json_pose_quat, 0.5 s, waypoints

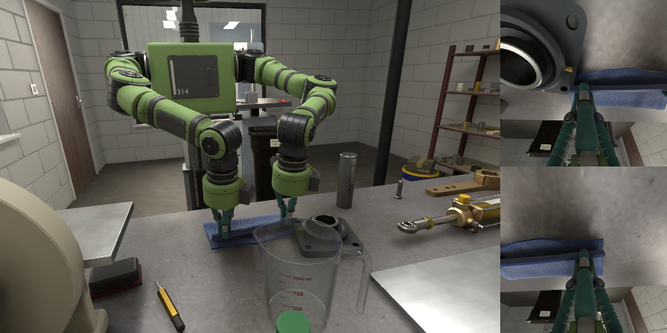R 517 22 34, -17 0 -99, 49 -87 -8, 5. L 515 175 42, -17 0 -99, 49 -87 -9, 5. Camera 1049 -37 372, -92 21 -32, 24 97 -3
{"right": {"position": [0.517, 0.022, 0.034], "rotation": [0.022, -0.963, -0.257, 0.083], "gripper": 0.005}, "left": {"position": [0.515, 0.175, 0.042], "rotation": [0.023, -0.963, -0.257, 0.082], "gripper": 0.005}}

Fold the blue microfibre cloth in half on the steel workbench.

{"right": {"position": [0.512, 0.022, 0.036], "rotation": [0.021, -0.963, -0.257, 0.083], "gripper": 0.040}, "left": {"position": [0.513, 0.176, 0.044], "rotation": [0.024, -0.963, -0.257, 0.082], "gripper": 0.040}}
